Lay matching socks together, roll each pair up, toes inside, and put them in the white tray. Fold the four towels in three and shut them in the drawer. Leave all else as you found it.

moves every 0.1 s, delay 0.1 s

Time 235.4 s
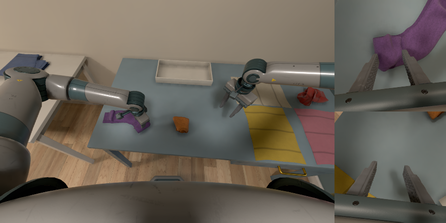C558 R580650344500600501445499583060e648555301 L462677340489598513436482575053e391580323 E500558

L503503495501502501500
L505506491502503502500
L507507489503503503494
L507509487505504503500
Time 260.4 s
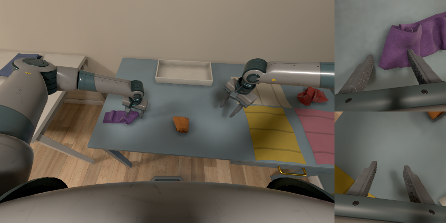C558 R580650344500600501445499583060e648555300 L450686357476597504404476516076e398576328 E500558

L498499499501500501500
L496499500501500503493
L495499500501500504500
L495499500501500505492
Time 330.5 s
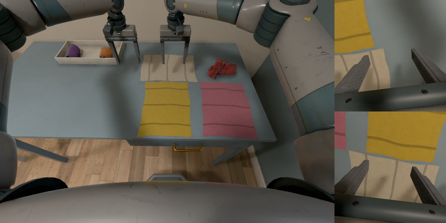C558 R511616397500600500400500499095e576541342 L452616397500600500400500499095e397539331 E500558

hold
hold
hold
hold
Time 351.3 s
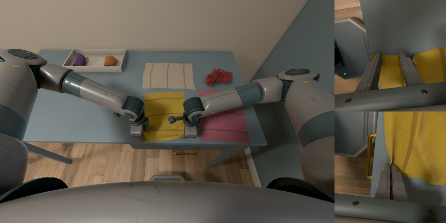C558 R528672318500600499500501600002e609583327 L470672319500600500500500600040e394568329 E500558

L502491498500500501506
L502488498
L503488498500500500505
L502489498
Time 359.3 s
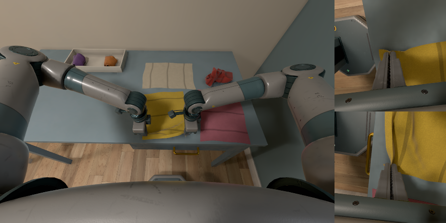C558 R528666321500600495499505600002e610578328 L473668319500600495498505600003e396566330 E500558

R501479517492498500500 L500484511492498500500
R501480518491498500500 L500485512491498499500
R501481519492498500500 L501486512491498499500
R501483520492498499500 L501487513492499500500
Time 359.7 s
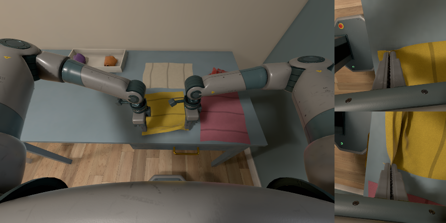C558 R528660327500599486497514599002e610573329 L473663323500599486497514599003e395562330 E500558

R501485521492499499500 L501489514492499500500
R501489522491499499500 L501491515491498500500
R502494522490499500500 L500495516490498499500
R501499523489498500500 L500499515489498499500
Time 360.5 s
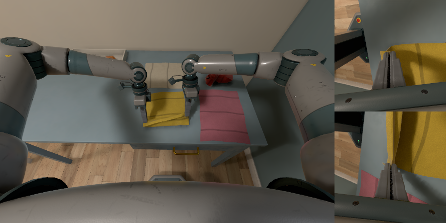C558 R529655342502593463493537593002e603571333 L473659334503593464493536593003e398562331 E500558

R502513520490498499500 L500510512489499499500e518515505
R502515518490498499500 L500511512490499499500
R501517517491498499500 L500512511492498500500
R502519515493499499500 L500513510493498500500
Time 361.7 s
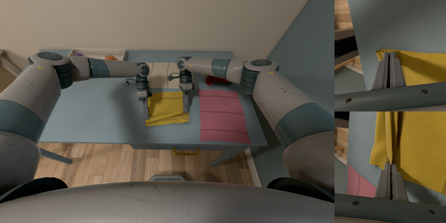C558 R530669354506582443491557581002e581582336 L474669342507582443491557582003e409574333 E500558

R501498500504500499510 L500499499503500501510
R500498501507500500508 L500499500506500501507
R499497502512500500500 L500498501511500502500
R499497502515500501509e522486499 L500498502515500502510
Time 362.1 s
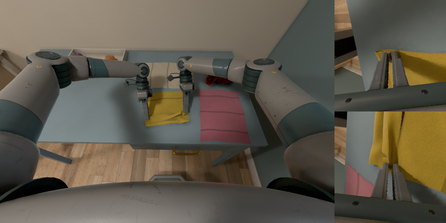C558 R530669355506585448491552585010e584580336 L474669342506585448490552585009e408573333 E500558

R499497503518500501500 L501498503517500502500
R499498504519500502520 L501499503518500502512
R499499505518500502500 L500499505518500502500e491483500
R499500506518500503512 L500499506518500502512e492483500
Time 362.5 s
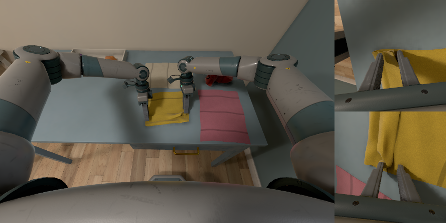C558 R529669356505593465490536593031e591576335 L474669344503593464489536593031e404568333 E500558

R499499508518500503500 L500499508519500502500e496485501
R499500508518500502507 L500499508518500502507e495488500
R499499508516500502500 L499499508516500501500e497492500
R499499506512500501500 L499499506512500501500
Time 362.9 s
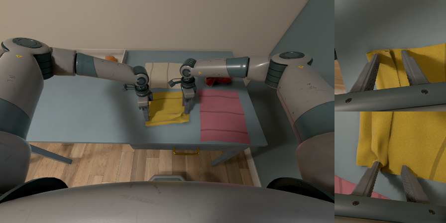C558 R529669359503599485489515598050e598573334 L473669347501599484489516598050e402563333 E500558

R499499504507500501500
hold
L500500500
L500500500501500500500
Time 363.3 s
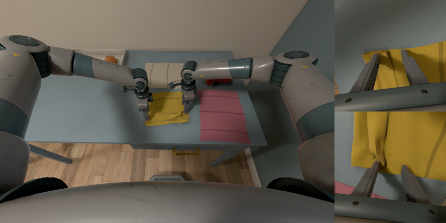C558 R529669361502600493489507599050e601572333 L473669348500600492488508599050e401561333 E500558

hold
L500499499
hold
hold
hold
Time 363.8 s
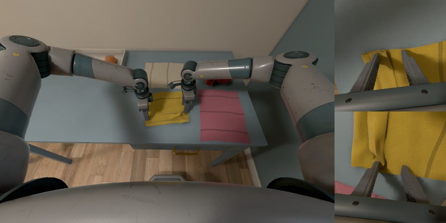C558 R529669361502600493489507599050e601572333 L473669348500600493488507599050e401561333 E500558

L499499499
hold
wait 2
R500490499 L500491499
R500481498501500500503 L500482499
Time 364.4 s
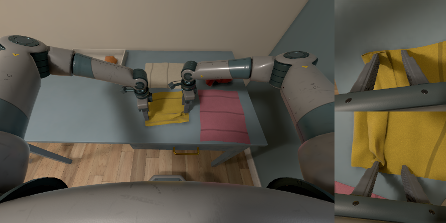C558 R529668361502600493489507599050e601572333 L473669348500600493488507599050e400561332 E500558

R500470494502501500500 L499469499501501500500
R500465487502503500500 L496462499
R500466474502504501500 L491463499502501500500
R501472463502504501503 L487468499502501500500e484477494
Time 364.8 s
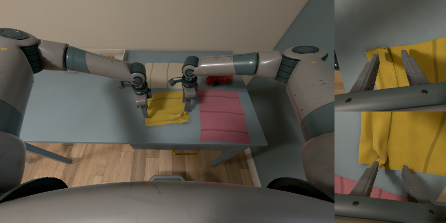C558 R529660358501600495491505599053e603568333 L472659348500600494489506599050e398556332 E500558

R500479454502504501500 L484474498503501500500
R500482451502503500500 L483477499
R500484450502503500500 L483479499502501500500
R500485449502503500503e508495497 L482480499
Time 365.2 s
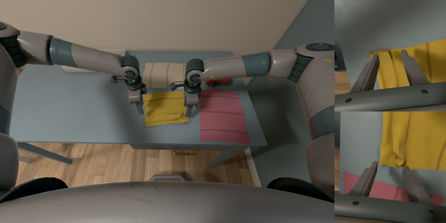C558 R529653344500600498495502600056e609565331 L467651348501600497490503599050e393549330 E500558

R500485449501503500500 L482480499502501500500
R501485450501502500500 L483481498
R501487457500502500500 L486484498
R500490466 L489487499501500501500
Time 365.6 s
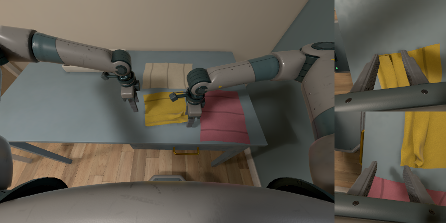C558 R529648328500600501498499600059e612563330 L461645348501600499491501600050e386545326 E500558

R500494479500501500500 L494492499
hold
L499498500
hold
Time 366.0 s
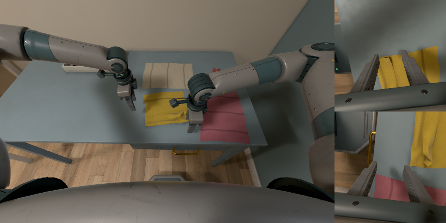C558 R529646321500600501499499600059e612564330 L459642348500600500491500600050e384543324 E500558

hold
hold
B503498500
B511492500
R501500500 B523483499
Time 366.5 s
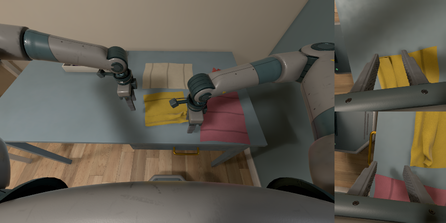C558 R529646321500600501499499600059e612564331 L459642349500600500491500600050e384543325 E500558

B534475499
B542470499
B546468499
B545468498
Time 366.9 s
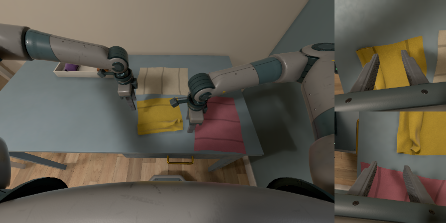C558 R529646322500600501499499600059e610564328 L459642349500600500491500600050e383543322 E500558

B539471499
B531478499
B520486499
hold
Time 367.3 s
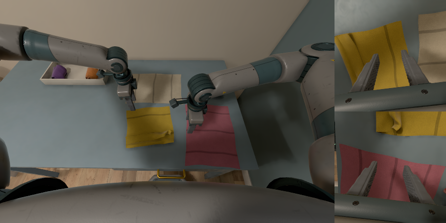C559 R528646320499600500499500600059e610564328 L458642347500600499491500600050e382543322 E500558

hold
hold
hold
hold
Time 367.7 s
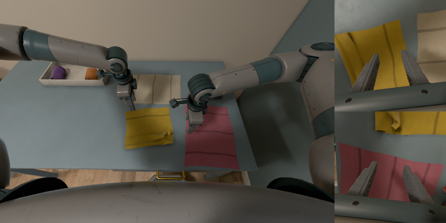C558 R529645321500600501499499600059e612564331 L459642348500600500491500600050e384543325 E500558

hold
hold
hold
hold
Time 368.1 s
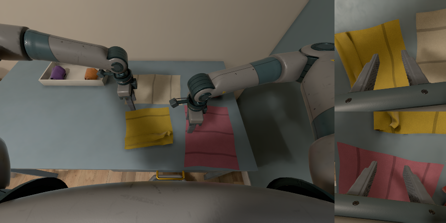C558 R529646321500600501499499600059e611564330 L459642348500600500491500600050e384543324 E500558

hold
hold
hold
R506498507500499500500
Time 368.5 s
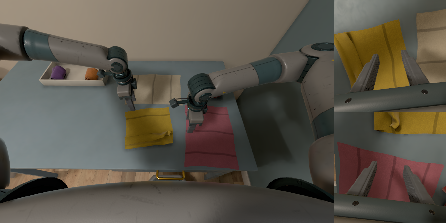C558 R529646321500600501499499600059e612564330 L459642348500600500491500600050e384543324 E500558

R513495515500497500500
R522493527500496500500
R529491536500494500500
R534491543500493500500
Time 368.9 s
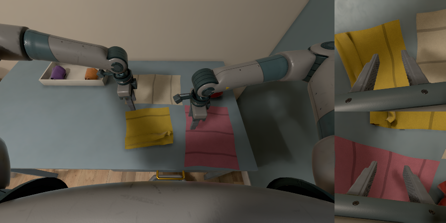C558 R533645327500600500496500600059e615562329 L459642348500600500491500600050e384543324 E500558

R536491545500492500497
R537492545500492500500
R536492546501492500500e520486487
R536493545501492500500
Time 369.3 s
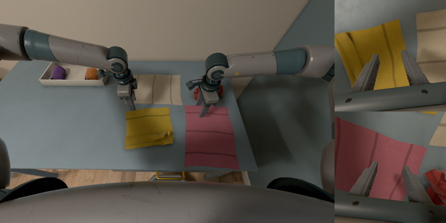C558 R545642342500600500487500599056e625557323 L459642348500600500491500600050e384543324 E500558

R536494545501492500500
R536495546500491500500
R536496546500491500496
R536497546500490500500
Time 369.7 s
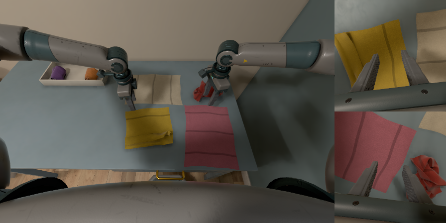C558 R557641358499600500477500597056e630554320 L459642348500600500491500600050e384543324 E500558

R536498546501490499496
R536499546501493499500
R536500546
R535503546501501500500
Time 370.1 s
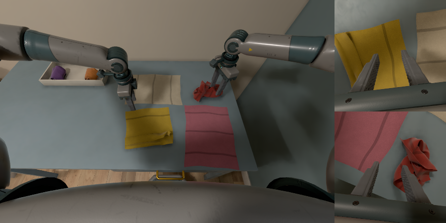C558 R569640374500600499468500595051e631553319 L459642348500600500491500600050e384543324 E500558

R535506545501504500500e488504510
R534511545501506500500
R533515544501507499496
R532521542501507499500
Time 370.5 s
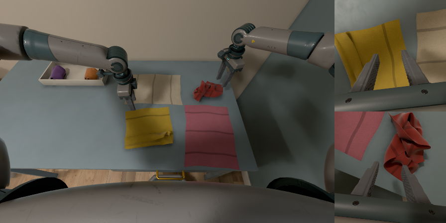C558 R580642389499600499471501596051e628554321 L459642348500600500491500600050e383543324 E500558

R529525539501507499500
R524525532501507499500
R518522524501506499500
R510514514
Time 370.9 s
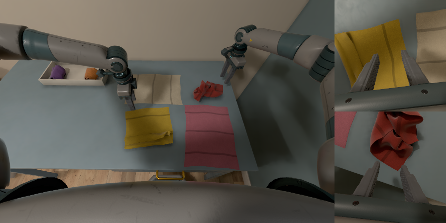C558 R590650402499600499479501598047e621559325 L459642348500600500491500600050e383543324 E500558

hold
hold
R500499499501500500500
hold
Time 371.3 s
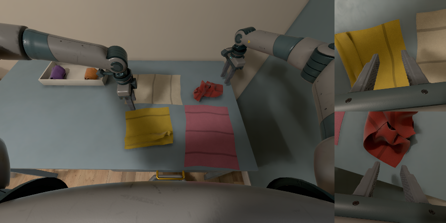C558 R592653405500600500481500598047e618562327 L459641348500600500491500600050e383543324 E500558

hold
R498504498500503500500
R498509498500507500497
R497517497500513500500
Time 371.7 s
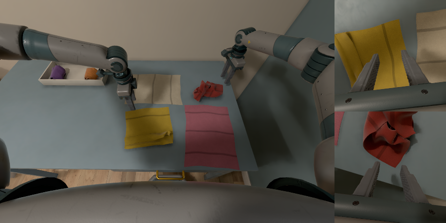C558 R592654405500600500483500599046e618562327 L459642348500600500491500600050e383543324 E500558

R498521496501517500500
R498523496501520500500
R498522497501520500500
R498522497500518500500
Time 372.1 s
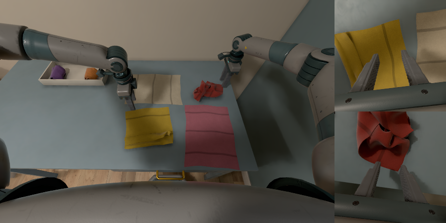C558 R591661404500600500502500600044e617565327 L459642348500600500491500600050e383543324 E500558

R499523498500514500497
R499521498500508499497
R500518498
R499510499501501500500
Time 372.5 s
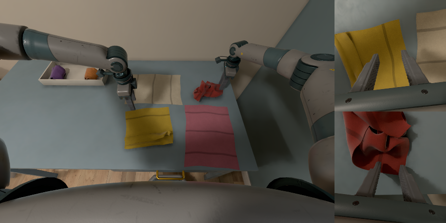C558 R591669404500600500517500598041e615570327 L459642348500600500491500600050e383543324 E500558

R500504499
hold
hold
hold
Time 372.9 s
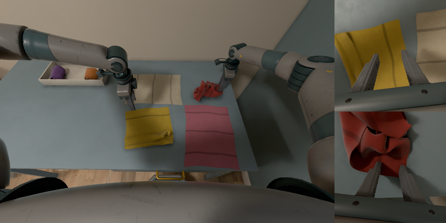C558 R591671404500600501518500598041e614572327 L459642348500600500491500600050e383543324 E500558

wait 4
R499498498
hold
hold
hold
R500499499
R500500499
R500502499
R499503499
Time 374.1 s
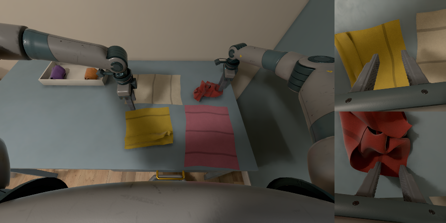C558 R591671404500600501518500598041e614572327 L459642348500600500491500600050e383543324 E500558

R499504499
R499504498
hold
hold
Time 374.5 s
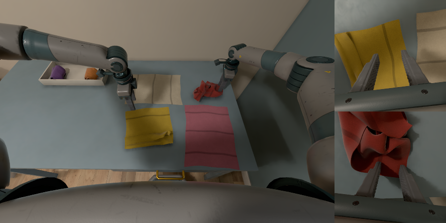C558 R591672404500600501518500598041e614572327 L459642348500600500491500600050e384543324 E500558

hold
R500503499
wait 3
R499503498500500500495
hold
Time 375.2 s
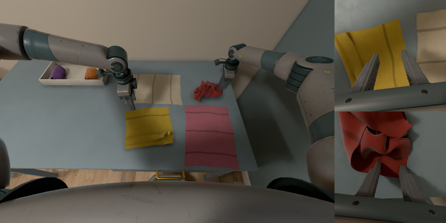C558 R591672404500600500518500598040e614572328 L459642348500600500491500600050e384543324 E500558

R499502498
hold
R500502498500500500493
hold
hold
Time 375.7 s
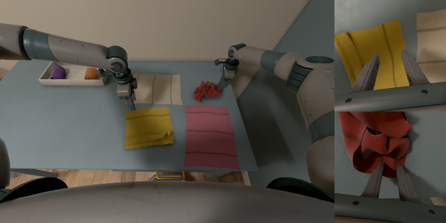C558 R591671404500600500518500598030e614572327 L459642348500600500491500600050e384543324 E500558

hold
R500502498500500500494
hold
R500503498
hold
R499502498500500500494
